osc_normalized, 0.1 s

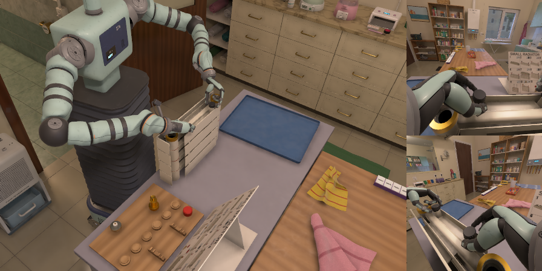R 453 -154 1097, -7 74 -67, 100 9 0, 20, tips 13 17 104, 12 62 106, 5 36 62. L 496 17 1097, 2 -74 -67, -100 -3 0, 19, tips 13 -17 104, 13 -62 106, 5 -36 62. Base. Camera 821 -1034 1968, -23 68 -69, 93 36 4

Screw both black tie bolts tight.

[0.000, 0.000, 0.000, 0.000, 0.000, 0.000, 0.68, 0.000, 0.016, 0.000, 0.000, -0.018, 0.000, 0.000, 0.000, 0.000, -0.001, -0.002, 0.000, 0.000, 0.000, 0.000, 0.68, 0.001, -0.013, 0.003, 0.000, 0.018, 0.000, 0.000, 0.000, 0.000, 0.000, 0.000, 0.000]
